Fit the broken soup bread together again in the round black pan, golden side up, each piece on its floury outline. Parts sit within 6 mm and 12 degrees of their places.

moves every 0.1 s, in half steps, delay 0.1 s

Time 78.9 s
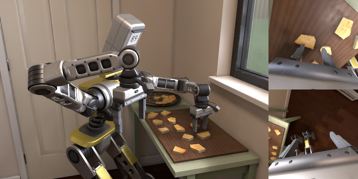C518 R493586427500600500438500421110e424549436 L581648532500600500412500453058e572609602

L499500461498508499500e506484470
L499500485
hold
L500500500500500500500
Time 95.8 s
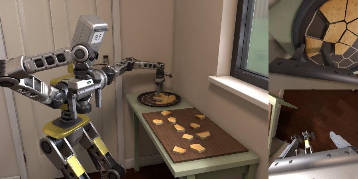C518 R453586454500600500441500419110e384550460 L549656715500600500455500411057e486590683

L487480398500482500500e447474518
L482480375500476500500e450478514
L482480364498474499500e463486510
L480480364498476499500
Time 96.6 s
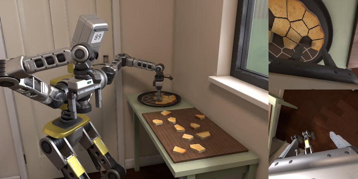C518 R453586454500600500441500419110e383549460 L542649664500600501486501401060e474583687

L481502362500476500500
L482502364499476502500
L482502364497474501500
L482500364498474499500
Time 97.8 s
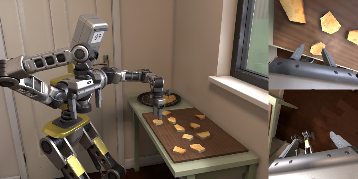C518 R453586454500600500441500419110e383549460 L531652583500600501536501407060e516606655

L498500482
hold
hold
hold
L501516503
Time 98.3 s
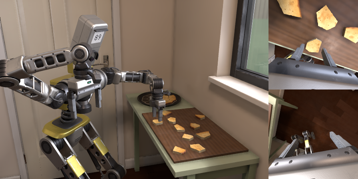C518 R453586454500600501441500419110e384550460 L530652580500600500538500408060e519607650

L501528503
L499524502
L500510500
hold
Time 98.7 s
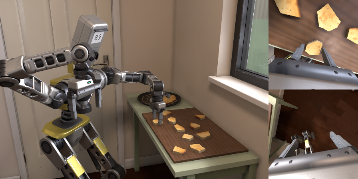C518 R453586454500600500441500419110e384550460 L530656580500600500538500408060e518608651

hold
L500500500500500500487
hold
hold
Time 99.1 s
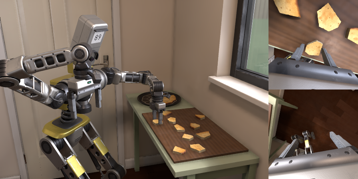C518 R453586454500600501441500419110e384550460 L530656580500600500538500408056e518608651

hold
hold
hold
L500482500500502500500
L501466504500506500500
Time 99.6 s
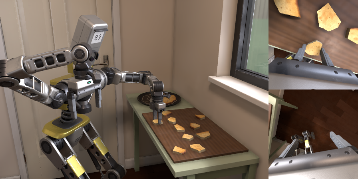C518 R453586454500600501441500419110e384550460 L530656580500600500538500408049e518608651

L502464524500520500500
L506474549500538500500
L511486572498556499500
L512496587499568497500
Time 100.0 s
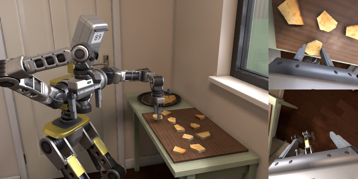C518 R453586454500600501441500419110e384550460 L531650587500600499519499402049e516605655

L512500593501574498500
L512500593501578498500
L512500593499578497500
L511500595499578496500
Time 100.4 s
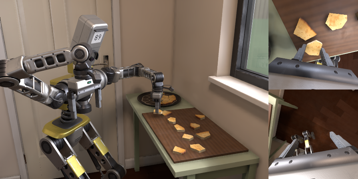C518 R453586454500600501441500419110e384550460 L534649607501600499465499406049e504599671

L513500596501578496500
L512500593501578496500
L512500593501576496500
L512500593501576496500
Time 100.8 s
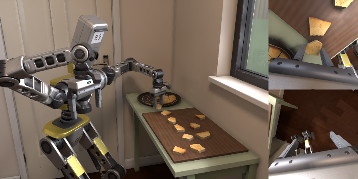C518 R453586454500600501441500419110e384550460 L536649627503600497421501439049e489590681

L513500596501578496500e447476519
L514500594502578494500e450482516
L514504594502578494500e457486513
L512508593504578495500
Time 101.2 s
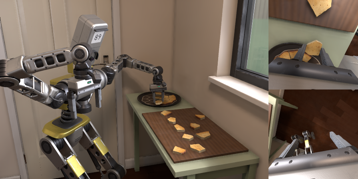C518 R453586455500600501441500419110e384549460 L539650647505600496401504490049e477584686

L512514593504578495500
L510518593504576495500
L509516582502566494500
L509510565501554496500
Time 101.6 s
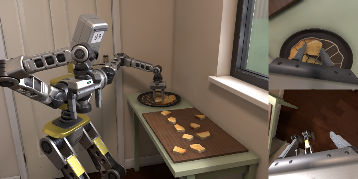C518 R453586454500600501441500419110e383549460 L542653667506600495410507544049e471582687

L508504543503538497500
L504502525503524499500
L500500511
hold
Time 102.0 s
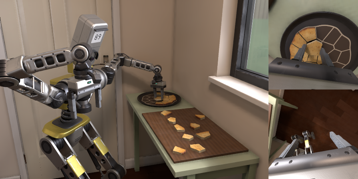C518 R453586454500600501441500419110e383549460 L543654675506600494424508564049e470582688

L500500500
hold
L500502500
L500508500
L500516500500502500500
L500520500
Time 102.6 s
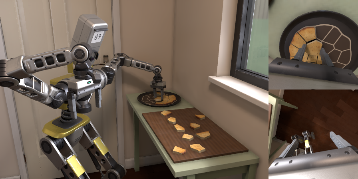C518 R453586454500600501441500419110e383549460 L543655675506600495424508564049e470582688

L501518498
L500512500
L502506501
hold
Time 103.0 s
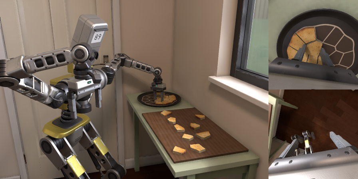C518 R453586454500600501441500419110e383549460 L543658675506600494424508565049e471582687

L500502500500500500505
hold
hold
hold
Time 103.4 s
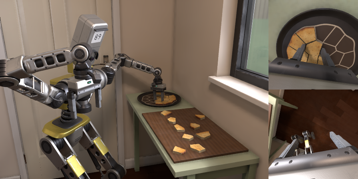C518 R453586454500600501441500419110e383549460 L543658675506600494424508565054e471583687

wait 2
L498486499
L498472493e489500502
L494470470500498500500e493504502
L488478443501498503512
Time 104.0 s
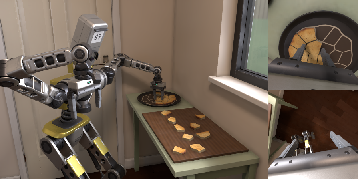C518 R453586454500600501441500419110e383549460 L542655674506600494424508565054e470582688

L480482417503496503500
L474480398503496503500
L471478388503496503500
L474480387502496505500
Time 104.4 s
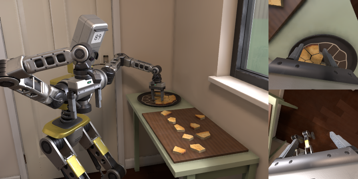C518 R453586454500600500441500419110e384549460 L538650655505600497422506563066e471582687

L474488387502496505500
L474496391502496505500
L476500405501496503500
L480500423501496503500
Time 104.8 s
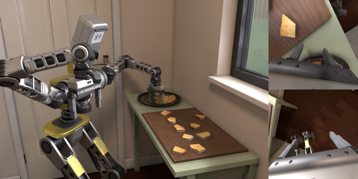C518 R453586454500600500441500419110e384549460 L532648632501600499421502561066e481586685

L487500447
L492500468499498502500
hold
L499500496500500500500
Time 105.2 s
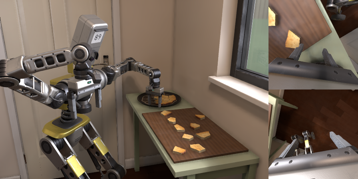C518 R453586454500600500441500419110e384549460 L530648622500600500419500559066e489590682

hold
hold
B502500500
B510500500
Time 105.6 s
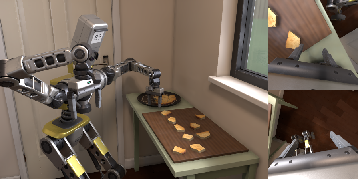C518 R453586454500600501441500419110e384550460 L530648622500600500419500559066e489590681

B525500500
B539500501
B545500501
B540500501
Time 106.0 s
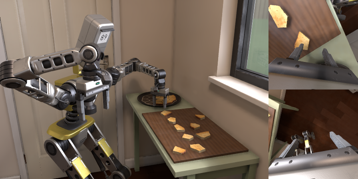C518 R463586449500600500441500419110e392550456 L540648616500600500419500559066e497590677

B527500500
hold
hold
hold
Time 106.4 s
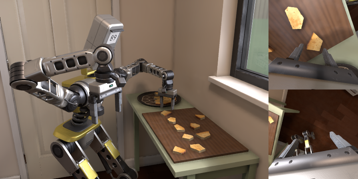C518 R472586444500600501441500419110e403549450 L549648611500600500419500559066e508590671

hold
hold
hold
L500518500
L500536500
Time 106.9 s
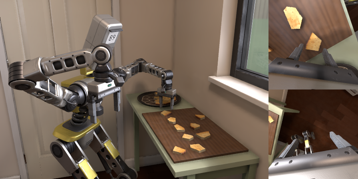C518 R471586445500600500441500419110e402550450 L548648612500600500419500559066e507590671

L497540501
L497532501
L500520500
hold
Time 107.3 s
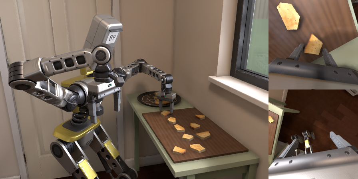C518 R471586444500600501441500419110e402550450 L548655612500600500419500559066e508590671

L500502500
L500500500500500500486
hold
L500500500
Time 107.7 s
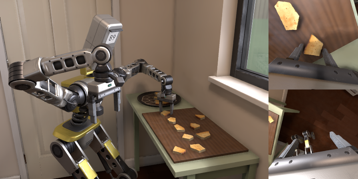C518 R471586444500600501441500419110e402550450 L548656612500600500419500559066e508591671

hold
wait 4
L497500501
hold
hold
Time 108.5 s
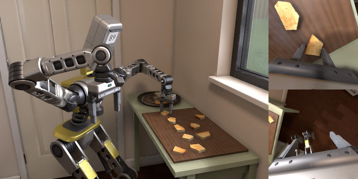C518 R471586444500600501441500419110e402550450 L548656612500600500419500559054e508591671

hold
L499482502
L502466507500496500500
L506464532499484502500
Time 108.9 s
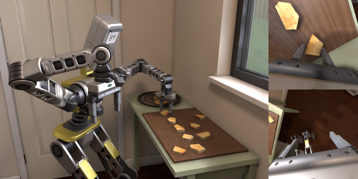C518 R471586444500600501441500419110e402550450 L548655612500600500419500559054e507590671

L510474563499470502500
L514486594497454501500
L515496613497444501500
L516500622499442502500e442470514
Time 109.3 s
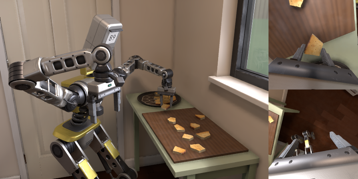C518 R471586444500600501441500419110e402550450 L550649627499600499407500536054e499585675

L518500623499440502500e452482511
L518500623499440504500e466490507
L518500625499440504500
L518500625499440504500
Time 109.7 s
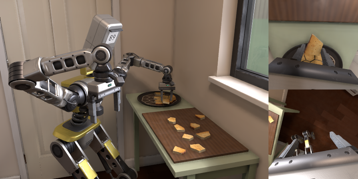C518 R471586444500600501441500419110e402549450 L554650654498600497400497493054e488580677

L518500623501440503500
L518500623501442503500
L518502623501442504500
L518510623501440504500
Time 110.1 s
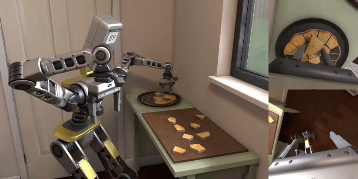C518 R471586444500600501441500419110e402550450 L557649680497600495413495451054e488579677

L517520620501442504500
L515520607501450504500
L513516585501458503500
L510508556503472503500
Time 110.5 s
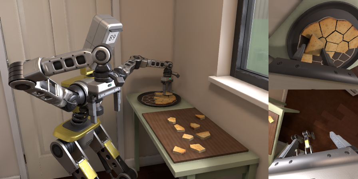C518 R471586445500600501441500419110e402550450 L561653704496600493439492421054e499585675

L507504534501484503500
L504502514
hold
L500500500503500499500
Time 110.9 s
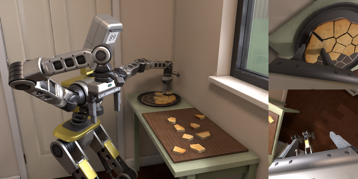C518 R471586444500600501441500419110e402550450 L562654711495600493449491415054e507590672

hold
hold
hold
L503508499
L504516499
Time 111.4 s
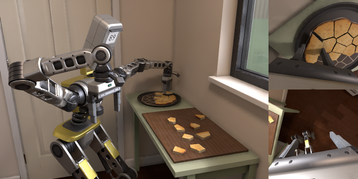C518 R471586444500600501441500419110e402549450 L562654711496600494449492415054e506590672

L504520499
L502520501
L500514500
L500508500500502500500
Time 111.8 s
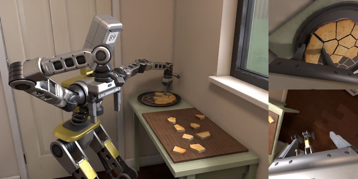C518 R471586444500600501441500419110e402549450 L562657710496600494449492415054e508591671

hold
L500500500499500502505
hold
hold
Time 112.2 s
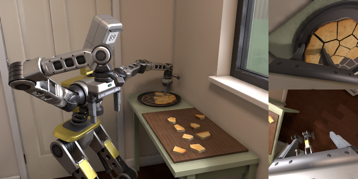C518 R471586444500600501441500419110e402549450 L562658711495600493448492415059e508592671

hold
L501486498
L503474492501504498500
L509472467499518497500
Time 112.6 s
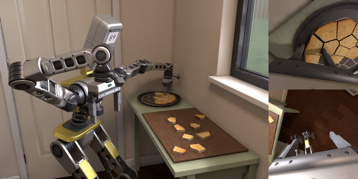C518 R471586445500600500441500419110e402549450 L562657710495600493448492415059e508592671

L518478436499534496508
L529480404500548494500e467482516
L535480383500560494500
L540484374500566494500
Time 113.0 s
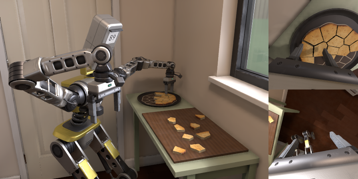C518 R471586444500600500441500419110e402549450 L566652698497600494430494429067e502587674

L539490372500566494500
L539496372500566494500
L539498372500566494500
L540500374502566494500
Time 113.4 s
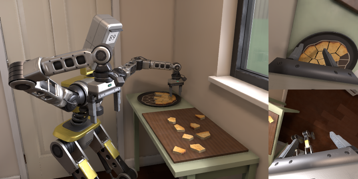C518 R471586444500600500441500419110e402549450 L574650671500600496405498470067e503588673

L540500374502564494500
L540500374502564494500
L538500373504566495500
L538500373504566495500
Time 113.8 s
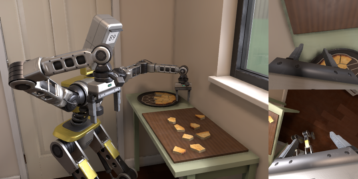C518 R471586444500600500441500419110e402549450 L583650644502600498402503517067e513594668

L539502372504566495500
L540506374504564495500e566528432
L539510378505564498500e565520423
L533510393505556498500
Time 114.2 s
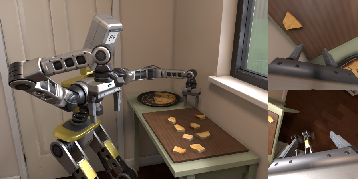C518 R471586444500600500441500419110e402550450 L591650617505600499421504562067e527601655

L527510412505546498500
L519506441503530497500
L510502465501518498500
L505500487
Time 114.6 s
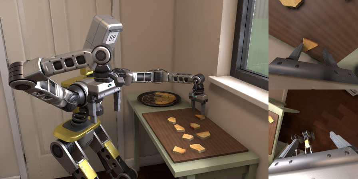C518 R471586444500600501441500419110e402550450 L597652598506600501447502585067e537604642

L501500496
hold
L500500500500500500500
L500504500
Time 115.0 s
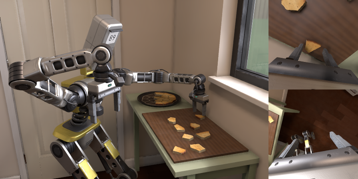C518 R471586444500600500441500419110e402550450 L597652596507600501450503586067e537604640

L500518500
L500532500
L500526500
L500512500
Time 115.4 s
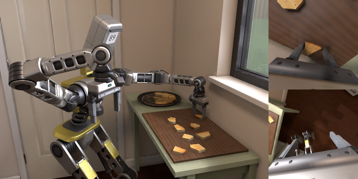C518 R471586444500600501441500419110e402550450 L598656596507600501450503586067e537605640

hold
hold
L500500500500500500486
hold
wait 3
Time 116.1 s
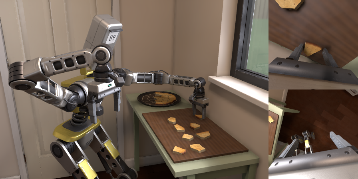C518 R471586444500600501441500419110e402550450 L598657596507600501450503586067e537605640

hold
hold
hold
L499482502
L495466507
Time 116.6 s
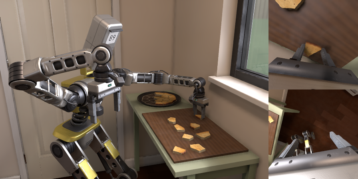C518 R471586444500600501441500419110e402550450 L598657596507600501450503586055e537605640

L477464524499494497500
L455474544499486497500
L434486568499478497500
L420496582498474499500
